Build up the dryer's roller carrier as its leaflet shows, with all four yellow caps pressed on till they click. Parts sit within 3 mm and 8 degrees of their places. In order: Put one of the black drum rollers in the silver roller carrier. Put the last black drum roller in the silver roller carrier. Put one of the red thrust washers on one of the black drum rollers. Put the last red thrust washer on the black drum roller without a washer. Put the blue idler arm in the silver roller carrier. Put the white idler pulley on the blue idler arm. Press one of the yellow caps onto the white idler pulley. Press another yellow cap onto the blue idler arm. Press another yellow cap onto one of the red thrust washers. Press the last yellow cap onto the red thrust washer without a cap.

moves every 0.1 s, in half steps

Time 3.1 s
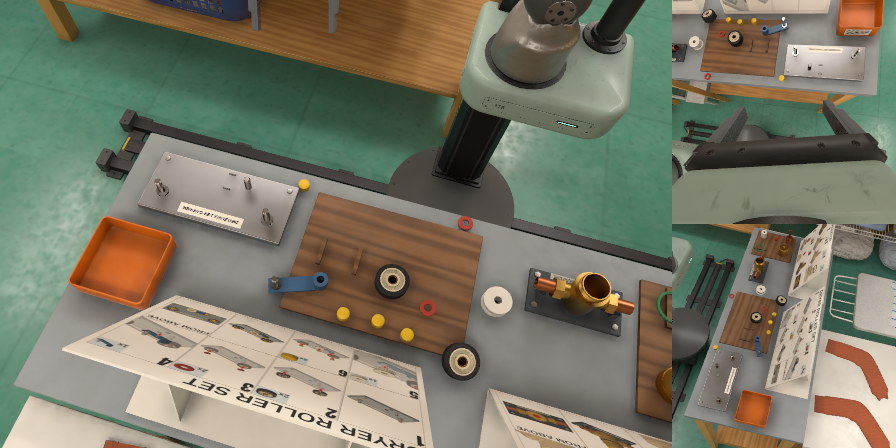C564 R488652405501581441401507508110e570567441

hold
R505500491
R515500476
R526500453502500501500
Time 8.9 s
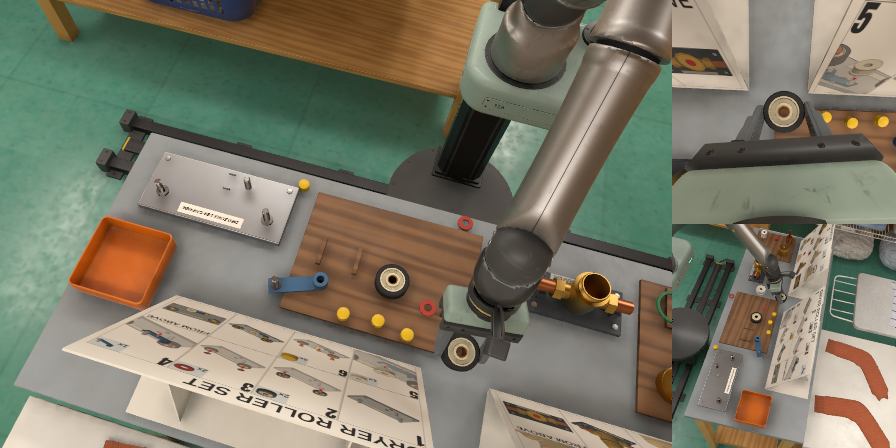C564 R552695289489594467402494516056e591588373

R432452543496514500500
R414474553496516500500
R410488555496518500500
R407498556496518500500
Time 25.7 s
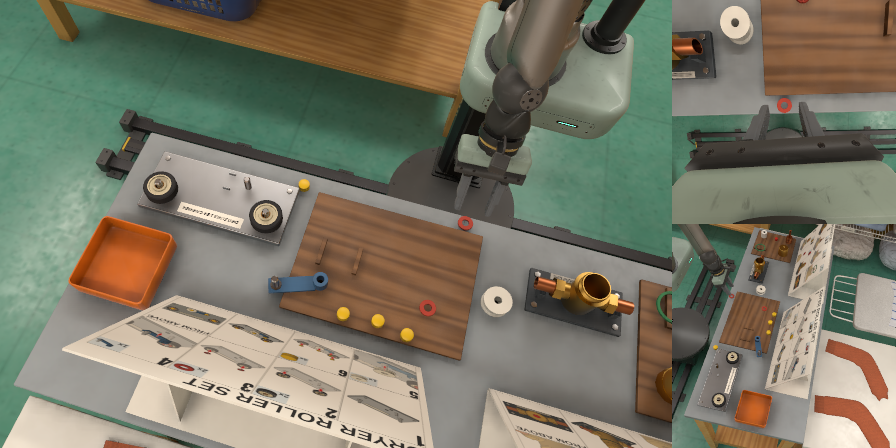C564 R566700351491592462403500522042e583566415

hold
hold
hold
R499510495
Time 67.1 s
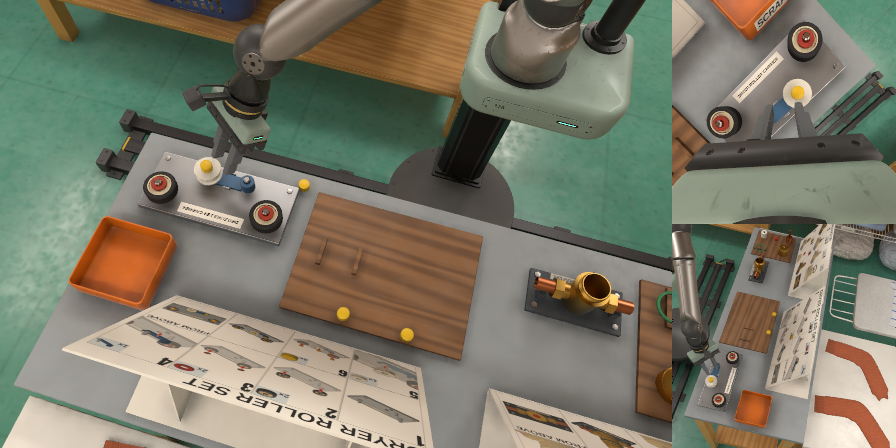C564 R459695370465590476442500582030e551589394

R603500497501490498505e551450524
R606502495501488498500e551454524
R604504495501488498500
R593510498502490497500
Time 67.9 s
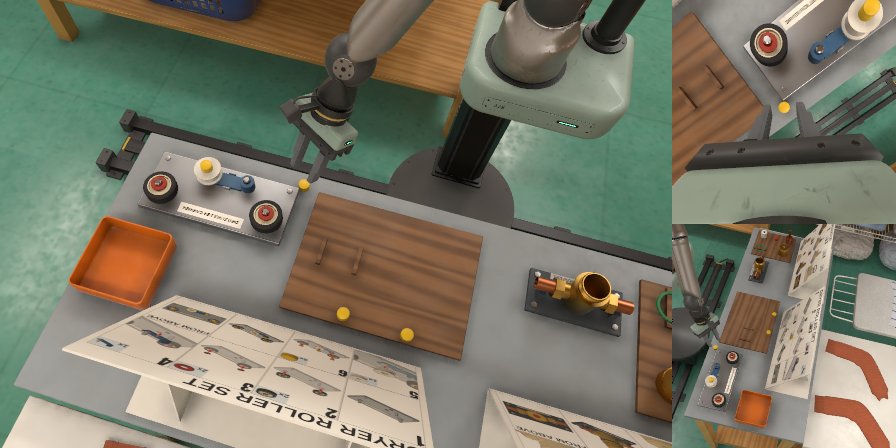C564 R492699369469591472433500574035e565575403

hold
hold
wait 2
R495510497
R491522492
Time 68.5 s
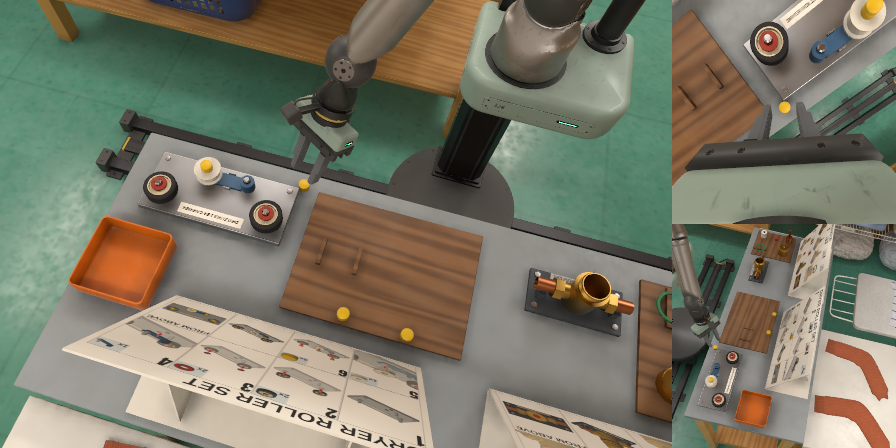C564 R492700368469591472433500574035e564576403

R493534493
R498542496
R498538499
R500528500
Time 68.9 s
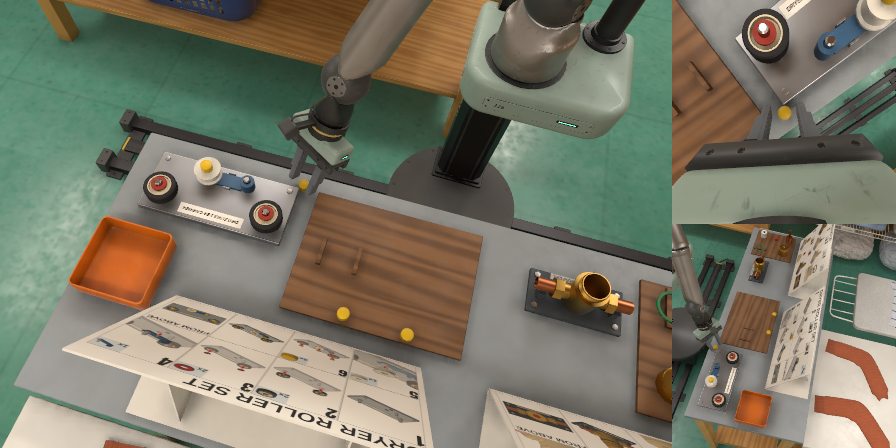C564 R491707367470591473433500574035e556580404

R502514501
hold
R500500500501500498500
hold
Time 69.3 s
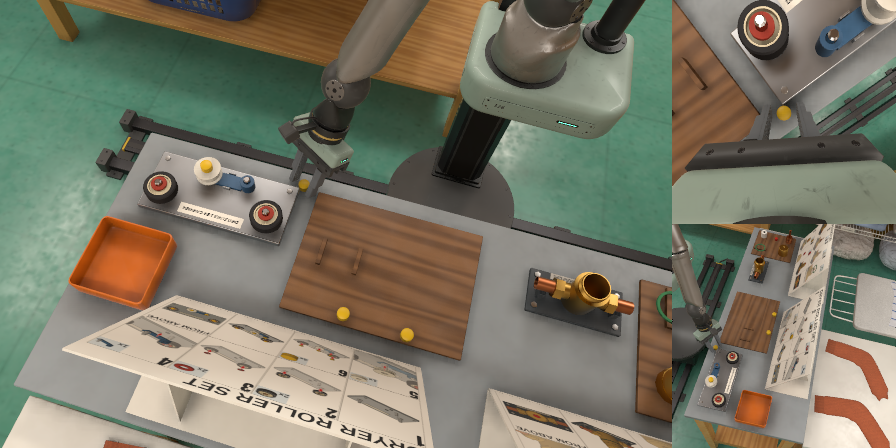C564 R491710367470591473433500574035e555581404

hold
R500498500500500500473
hold
hold
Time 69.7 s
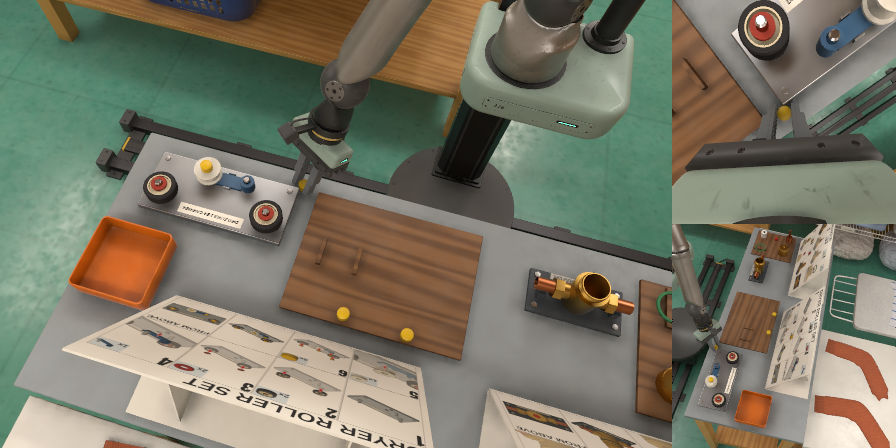C564 R491710367470592473433500574019e555581403

hold
R500498500
R498484499
R496464500499502502500
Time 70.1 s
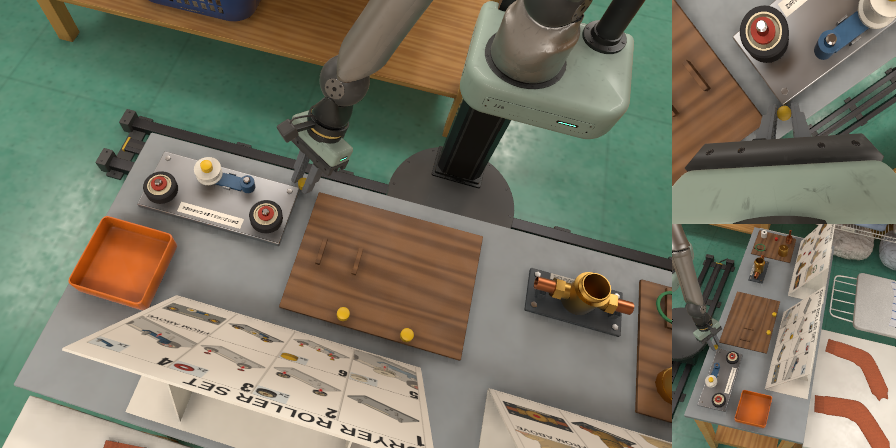C564 R491707367470591473433500574019e557580402

R487440499
R472428497500504500500
R443440493501506498500
R416462491501508498500
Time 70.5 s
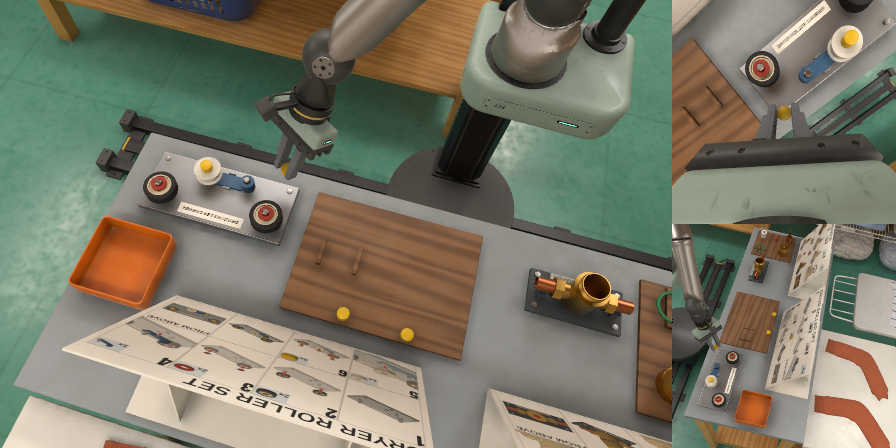C564 R481694366469591474436500577019e565578398

R408490493500506500500
R420506493500504500500
R447514495
R472518497499502502500
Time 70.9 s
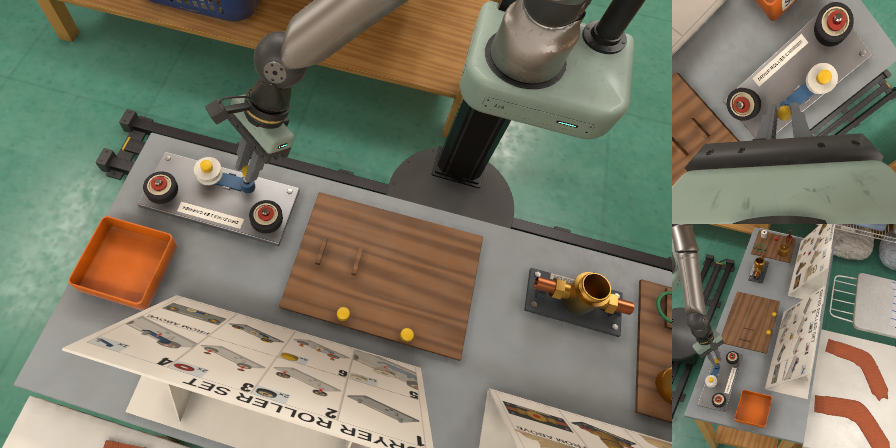C564 R466695365469592475438500579019e556586392

R489512498
hold
hold
hold
R500506500
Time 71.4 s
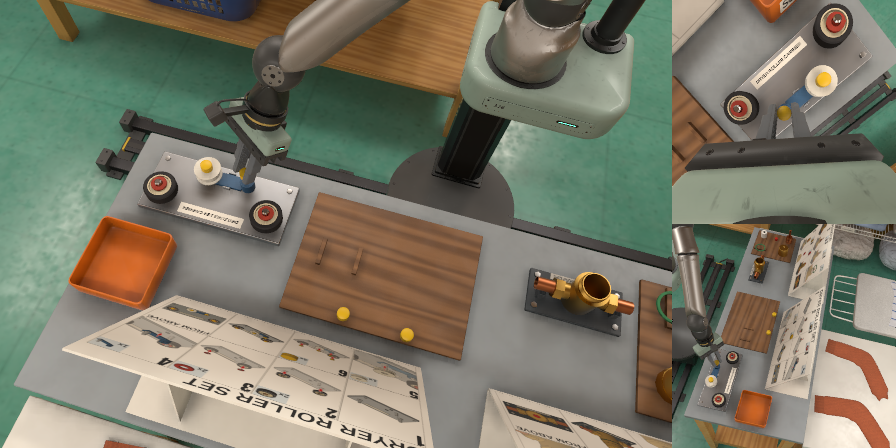C564 R466696365468591475439500579019e555587392

R500514500
R500516500
R500514500
R500512500
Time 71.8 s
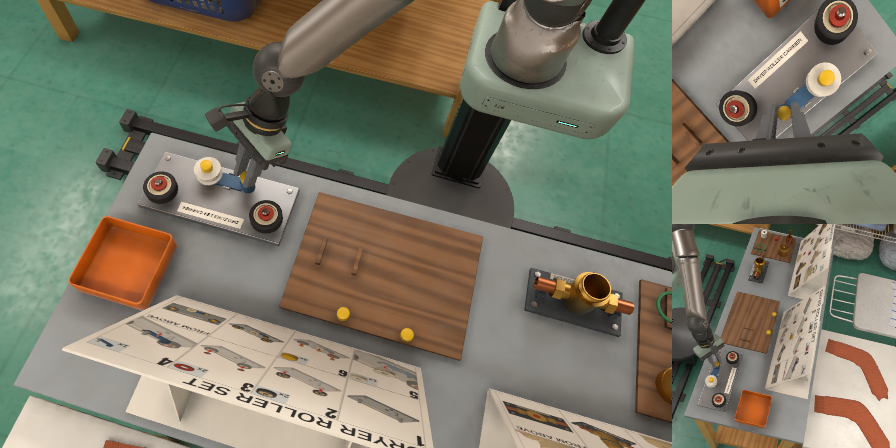C564 R466700365468591475439500579019e554589392

R500512500
R500514500
R498514499
R498518499
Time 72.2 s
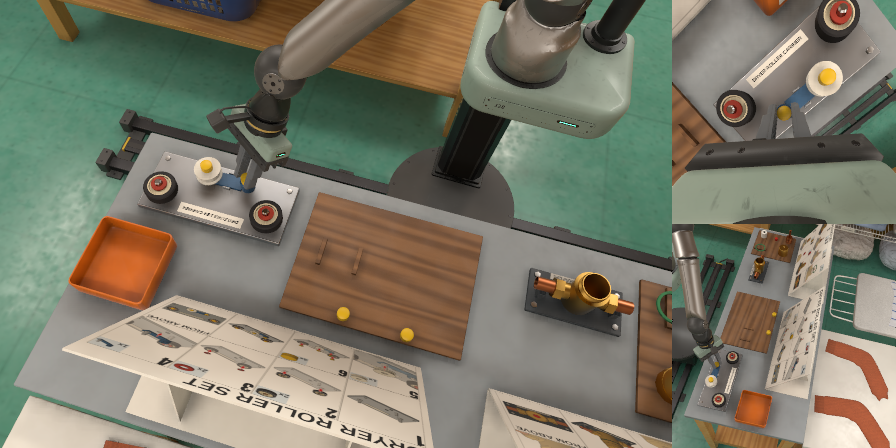C564 R466701365468591475439500579019e552589392

R498518496
hold
hold
hold
R498508499
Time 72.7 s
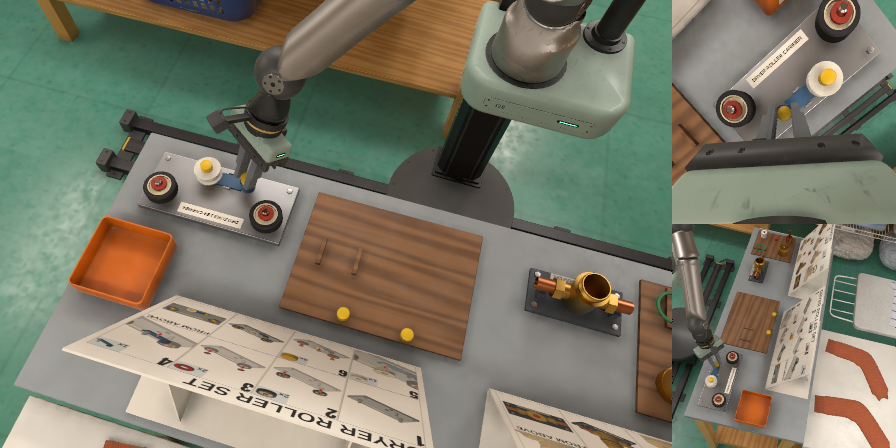C564 R465701365468591475439500579020e552589392

R500502500
R500498500
R500496500
hold
hold
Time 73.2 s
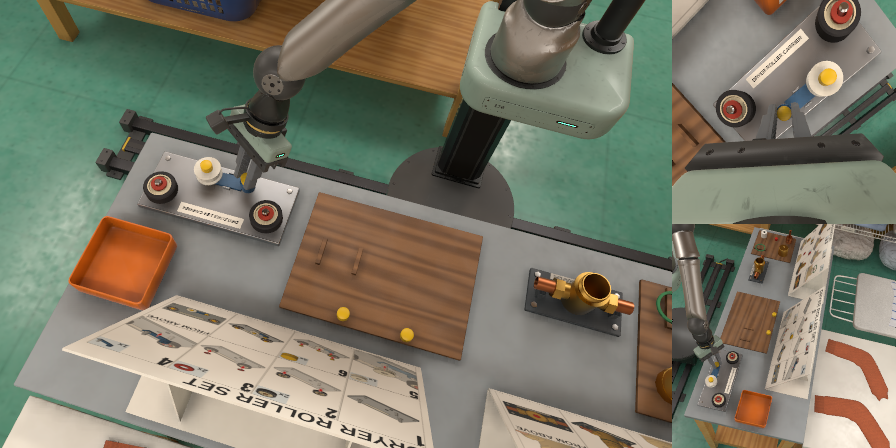C564 R465701365468591475438500579019e553589392

R500496500500500500515
R500496500500500500510
hold
hold
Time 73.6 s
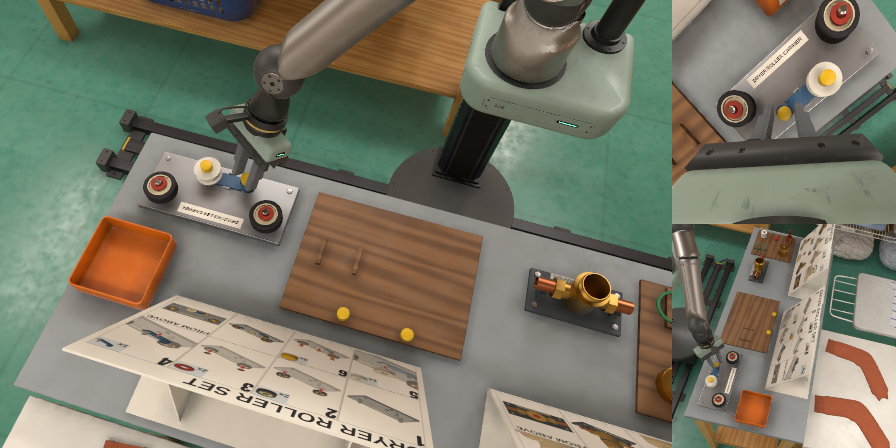C564 R465701365468591475438500579029e553589392

R500492500
R500476500
R509462494
R522456479500498500500
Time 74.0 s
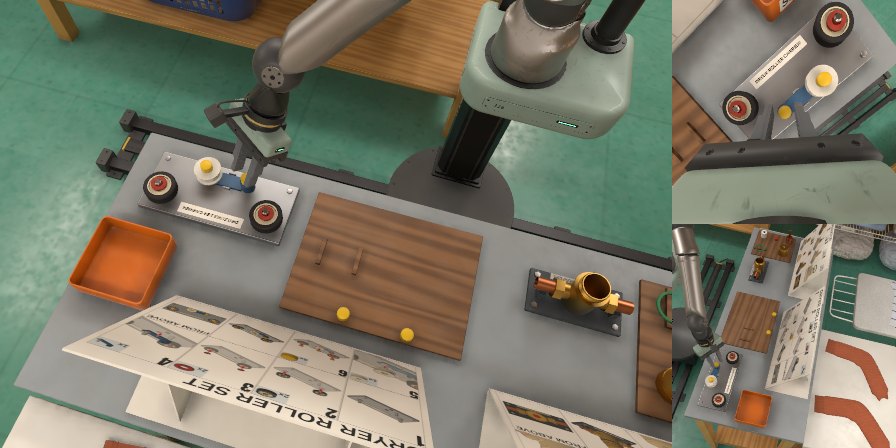C564 R466696364468591475439500579029e556587392

R541466460500492500500
R560484440500488500500
R573498430500484500500
R578500426500482500500
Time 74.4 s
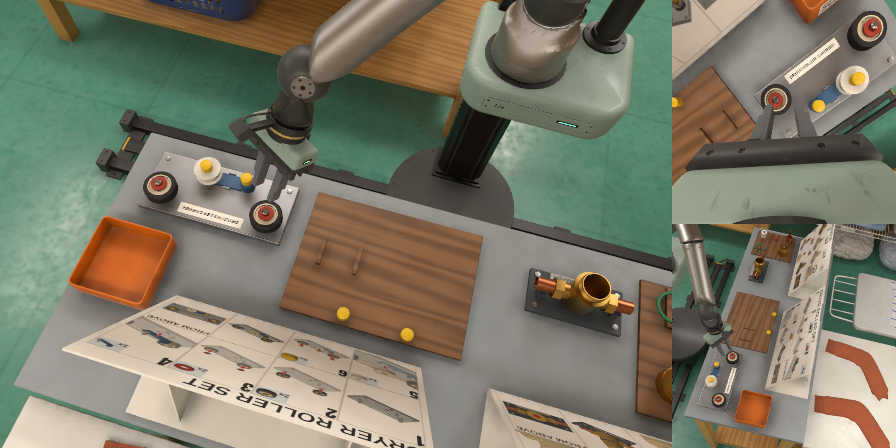C564 R479691352470591472432500573029e565583390

R575500427500480500500
R576500425500478500500
R578500426500476500505
R577500428499476502500
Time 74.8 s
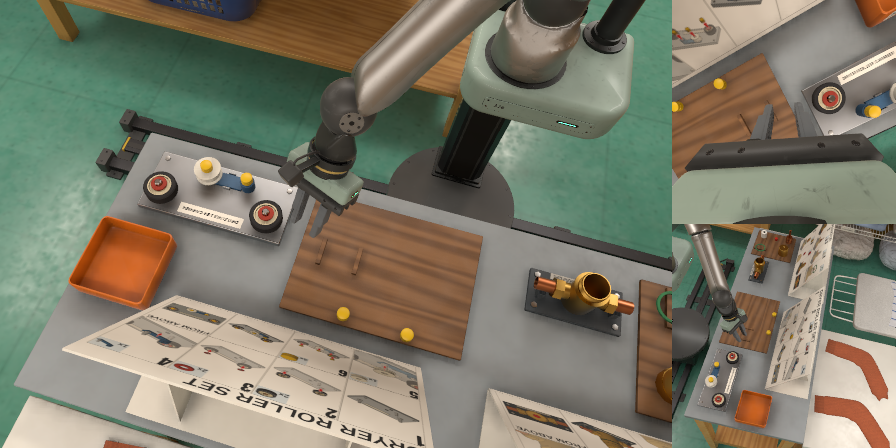C564 R496691336475591468421500561034e573581387

R576500425499476502500e524496496
R576500425500476500500e521498492
R577500428498478499500e526502485
R578500426498478499500e528504482
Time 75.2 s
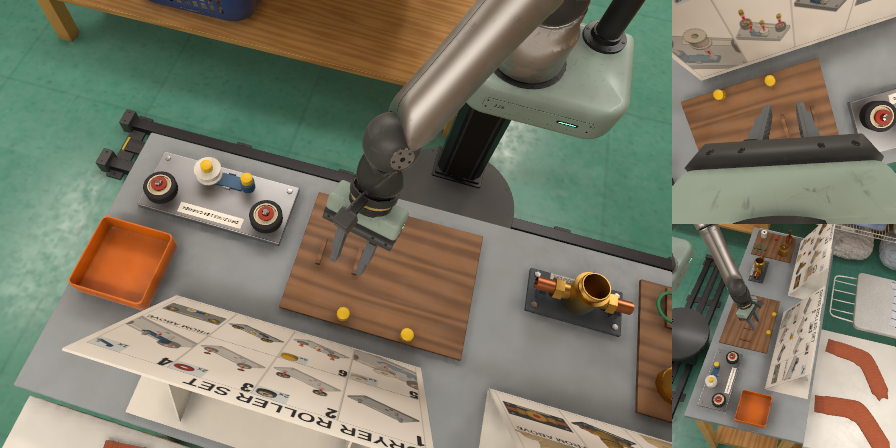C564 R513691320481591463411500546034e579580385

R577502428500478500500
R577508428500480500500
R571516431498484499500
R560528443498486499500
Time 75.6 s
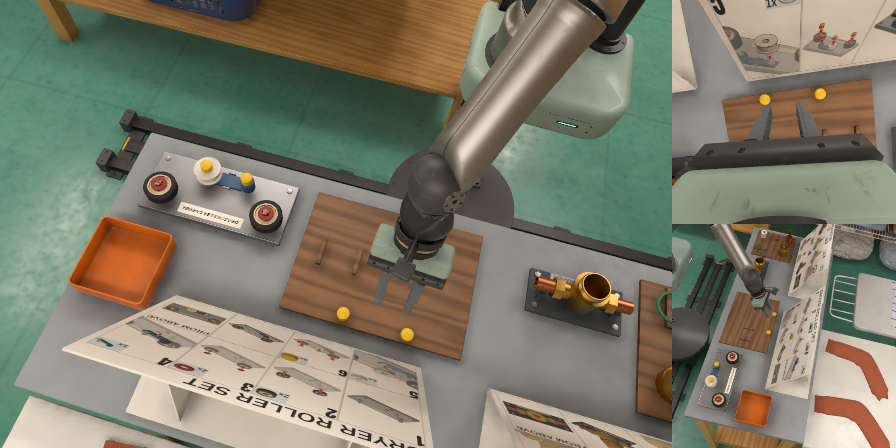C564 R530693304487591460405500532034e585583380

R540532461499490502500
R522530479
R507520493498498499500
hold
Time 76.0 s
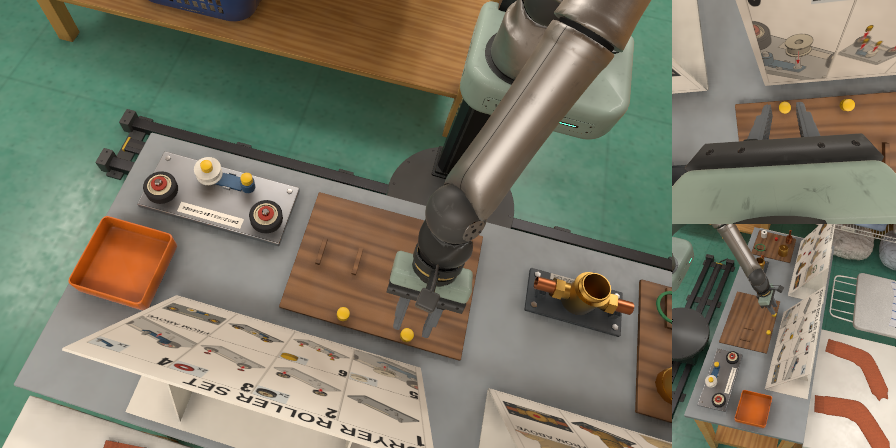C564 R536699298488591459404500527034e585586376

R499502502
hold
hold
R499506495
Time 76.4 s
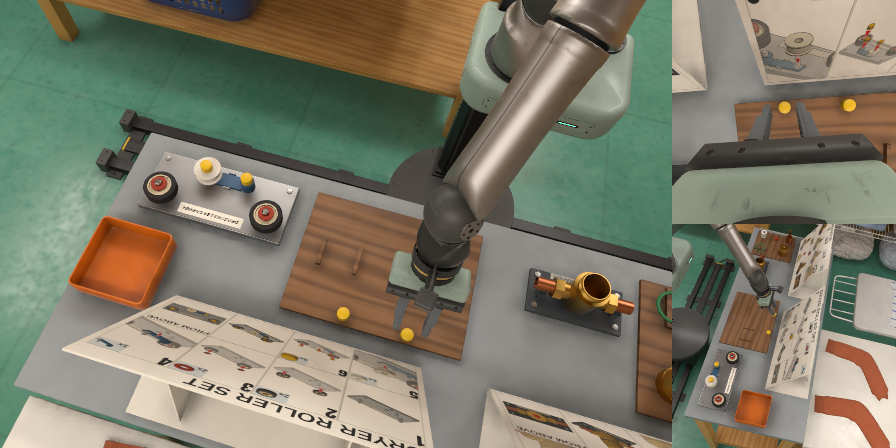C564 R536699298489591459404500527034e584586376

R498516487
R497528489502500501500
R499534495
R501532498
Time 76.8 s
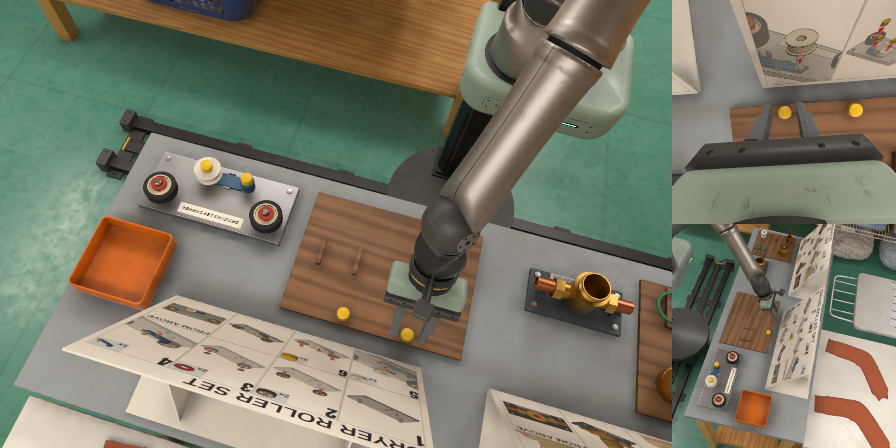C564 R536705296488591460404500527034e583590372

R499522502
R499512502
hold
hold
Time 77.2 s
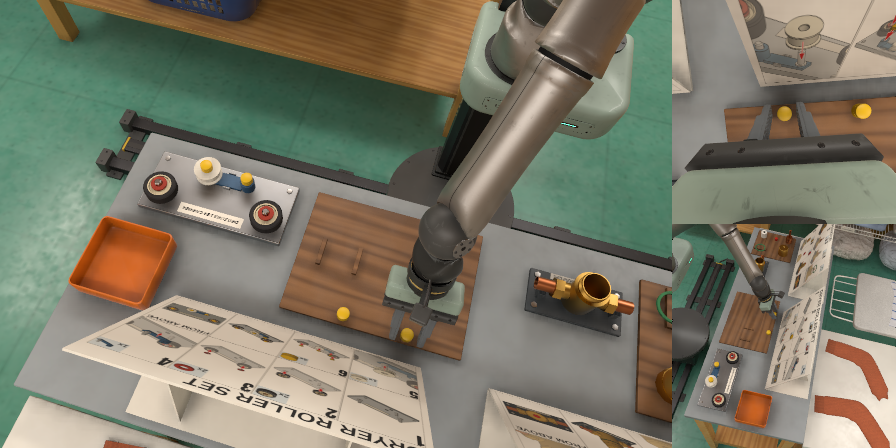C564 R535708296488591460404500527034e581591371

hold
R500500500500500500474
hold
hold
hold
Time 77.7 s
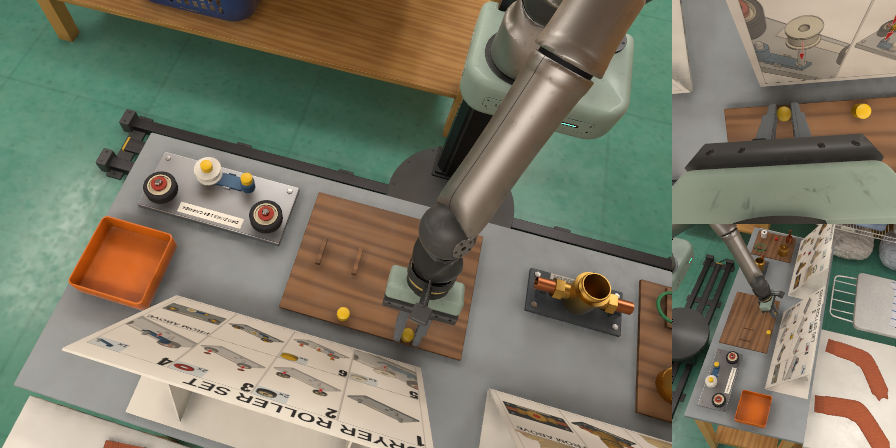C564 R535708296488591460404500527020e581591371

R500490500
R499472502500502500500
R490450508500504500500
R476432520500508500500
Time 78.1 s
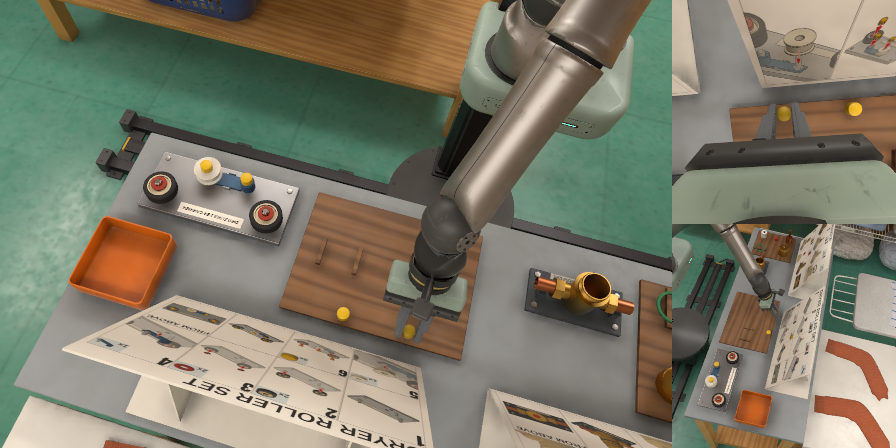C564 R535702297488591460404499528020e584588373

R456434537500514500500
R436452555500518500500
R423474565500518500500
R414490572500520500500
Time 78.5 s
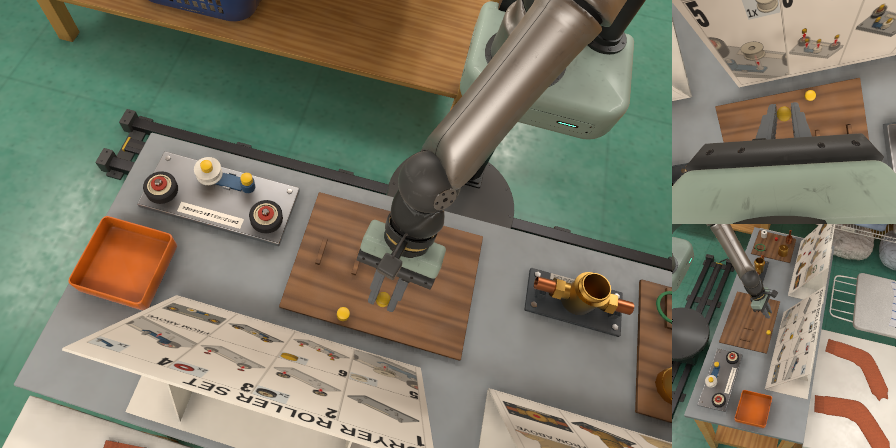C564 R521691308483591461408500540020e584582380

R414500572500522500500
R414502572500522500500
R416500573502522501500
R417500574502522501500
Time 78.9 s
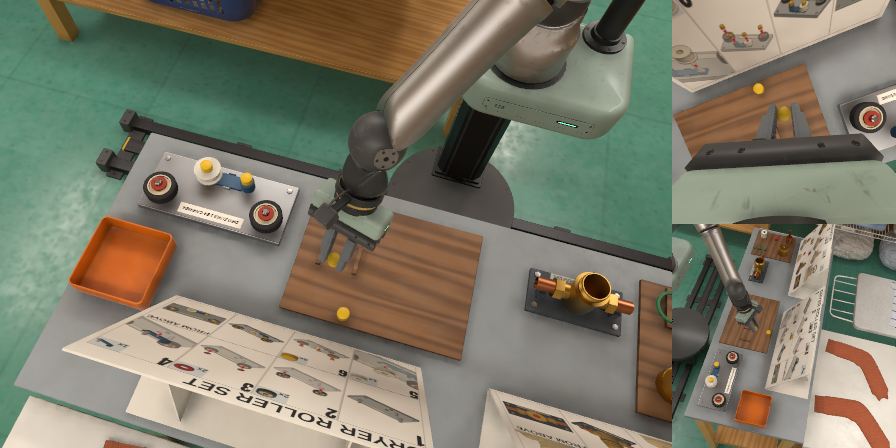C564 R502691324477591465416500555020e576582384

R416500573500522500500
R416502573500520500500e455506517
R421504569500516500500
R426508563500514500500
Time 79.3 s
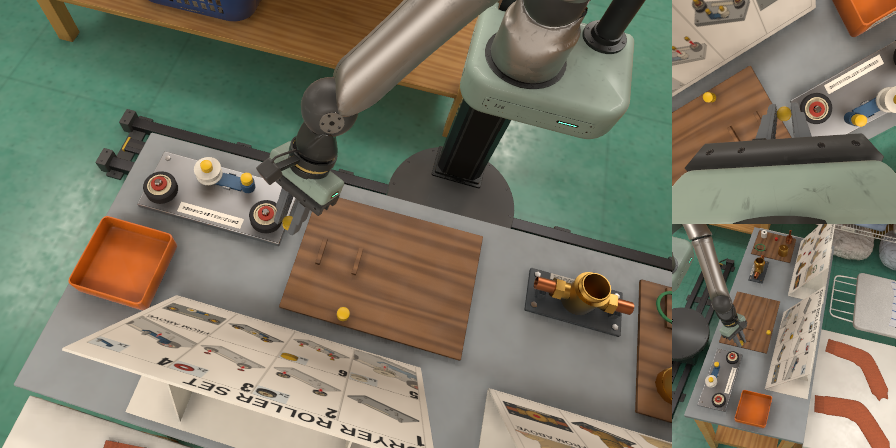C564 R486691338472591469425500566020e567584387

R445512548500510500500
R465516530500506500500
R483514516
hold
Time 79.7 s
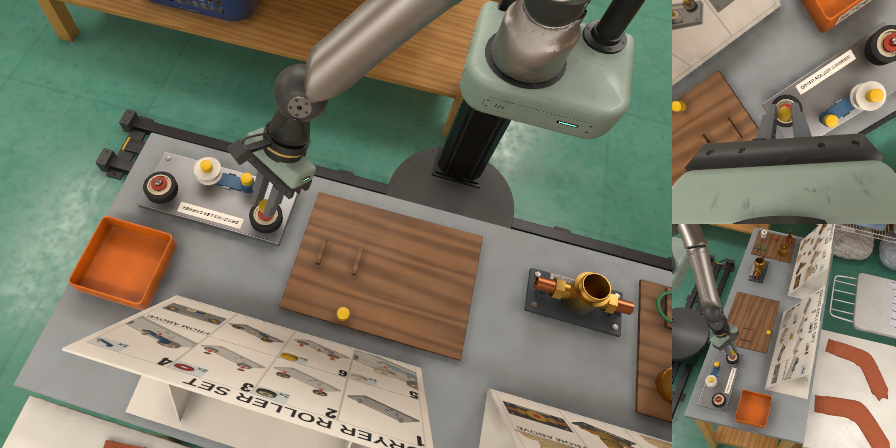C564 R475695348471591470429500570020e561586388

hold
hold
hold
R499508502
R499514502
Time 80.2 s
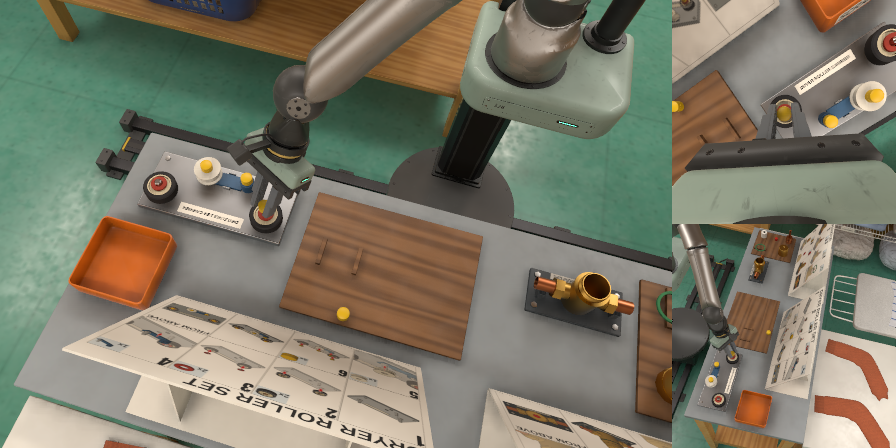C564 R475696348470591470429500571020e560586388

R500516500
R501514498
R500514500
R500514500
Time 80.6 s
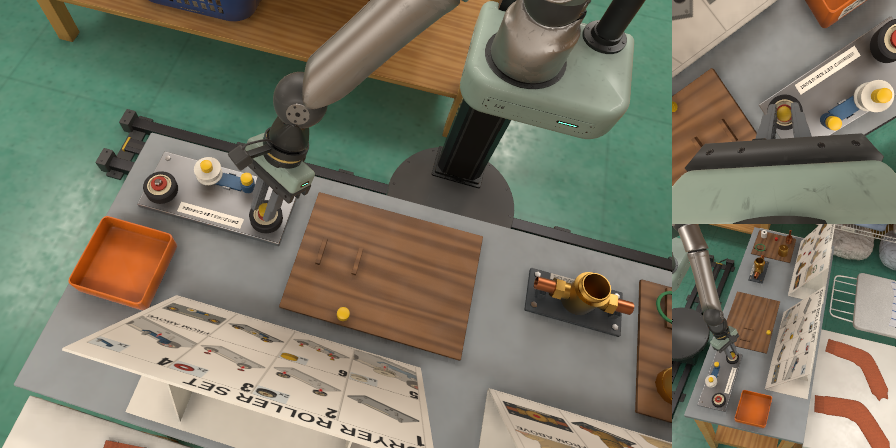C564 R475699348470591470429500570020e559588388

R498512499
R498512499
R497514498
R497516498
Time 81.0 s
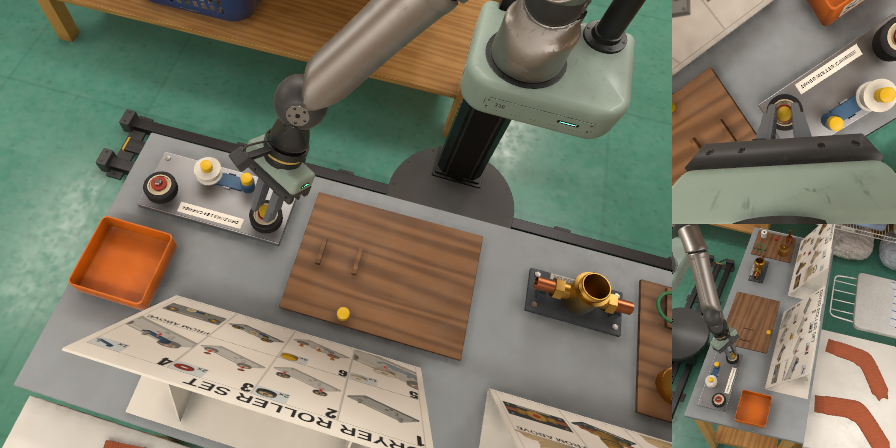C564 R475700348470591470429500571020e558588388

hold
hold
R498508499
R500502500
R500498500
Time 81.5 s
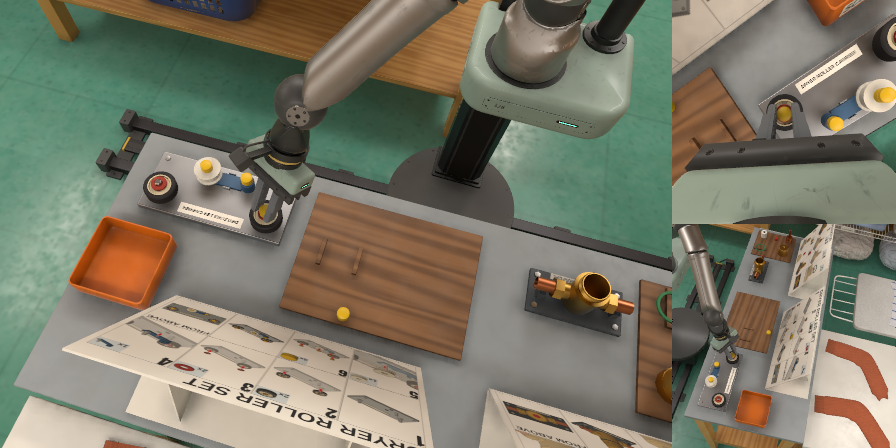C564 R475700348470591470429500570020e558588388

R500496500
hold
hold
R500496500499502502514
R500496500499502502510
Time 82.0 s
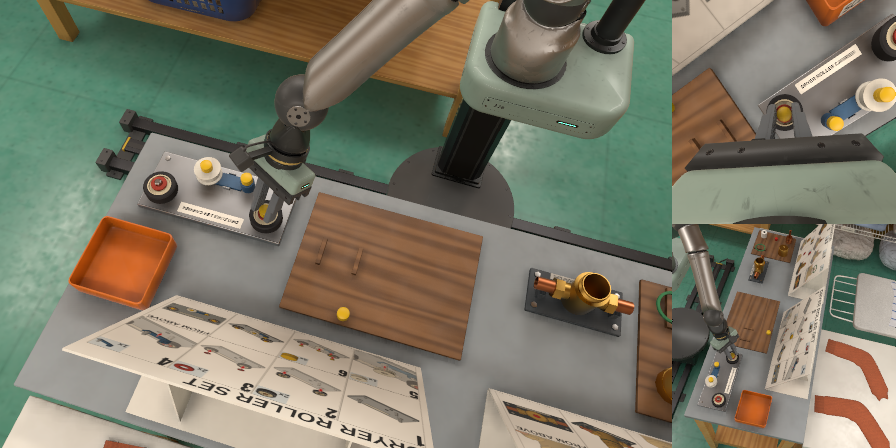C564 R475699348469590470430500571033e558588388

R500496500500500500500
hold
R500494500
R502478501
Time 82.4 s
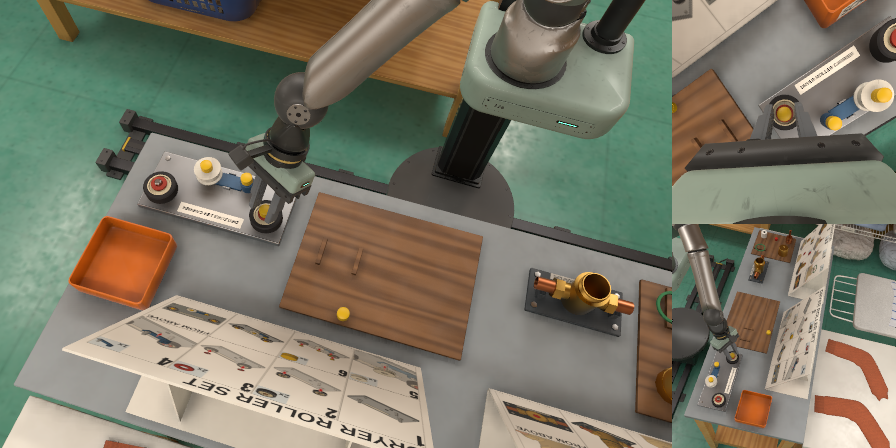C564 R475698348470591470429500571030e559588388

R505464496
R514456485500498500500
R528464466500494500500
R547482442500490500500
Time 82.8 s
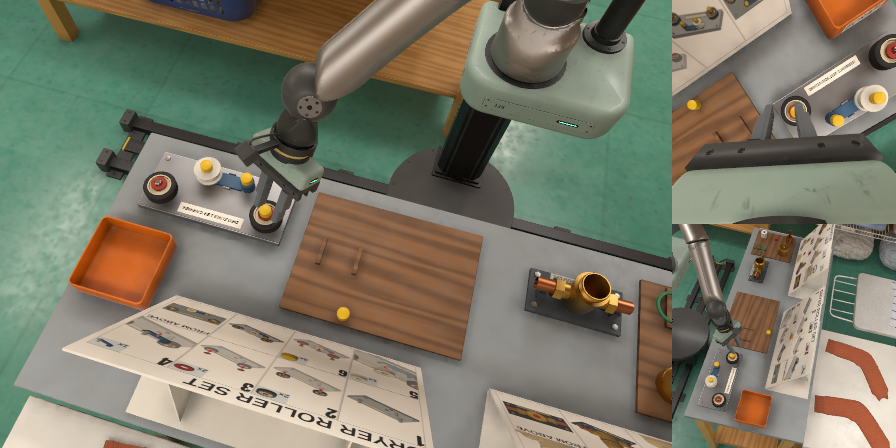C564 R480690342471591469427500569030e565584388

R561496427500484500500
R566500423499482502500
R563502424499480502505
R564502422497480501500
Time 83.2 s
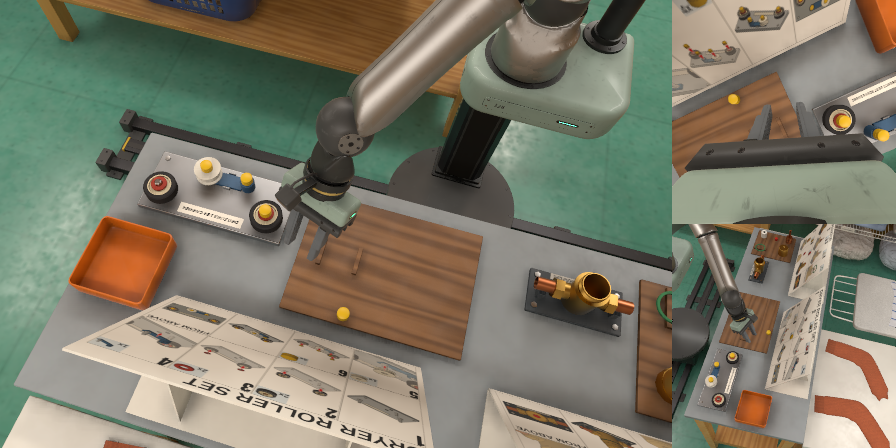C564 R494690325475590465418499557035e572584384

R565506425497480501500
R564510426497480501500
R555522433500484500500
R544534447500488500500
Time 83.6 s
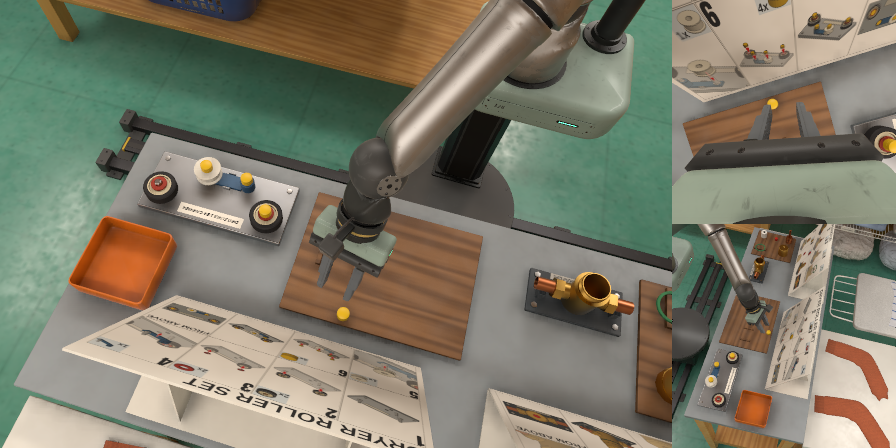C564 R507693310479590461411500546035e576586379

R530538467498490499500
R512530484
R503520495500498500500
hold
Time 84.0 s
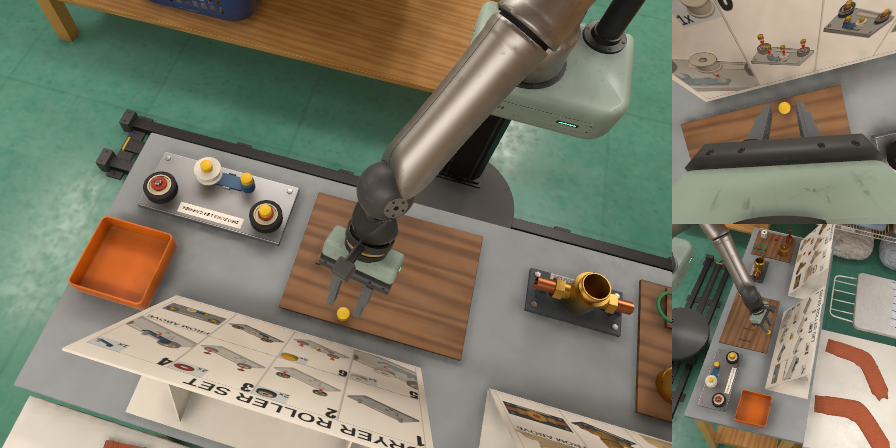C564 R510699307481590460410500543035e574589376

R500502500
hold
hold
R499506495
R495514490
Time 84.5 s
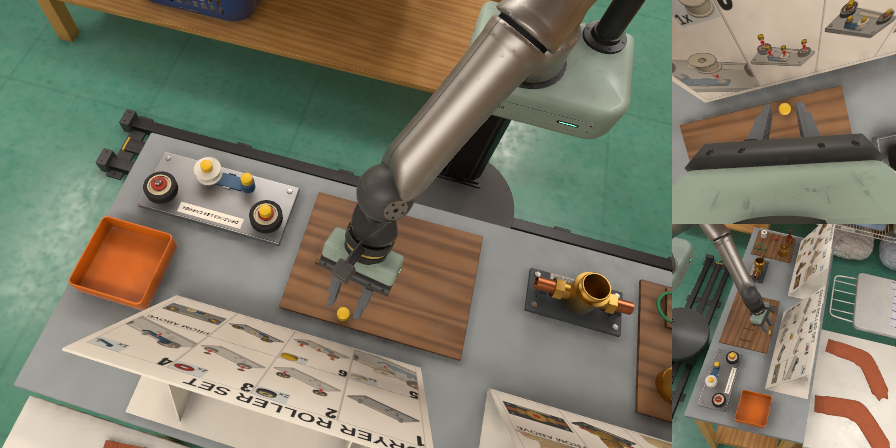C564 R510700306481590460410500543035e574590376

R496528491
R498534496
R498532499
R500524500
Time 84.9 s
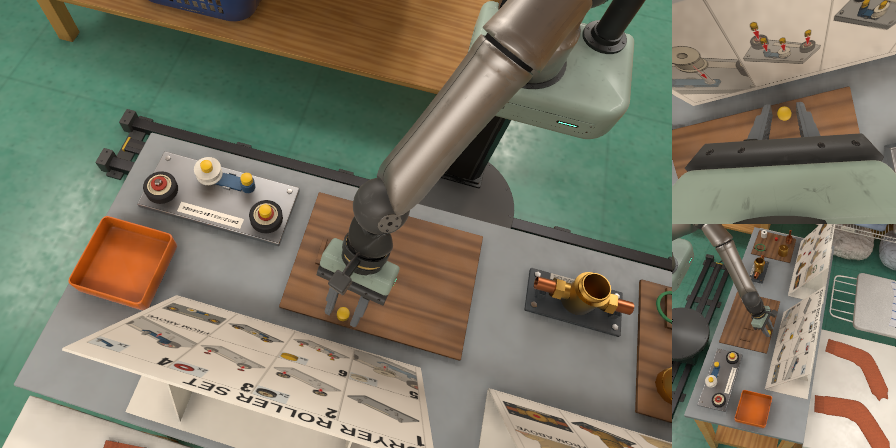C564 R509707305481590460410500543035e571593373

R500512500
hold
hold
hold
R502500501500500500474
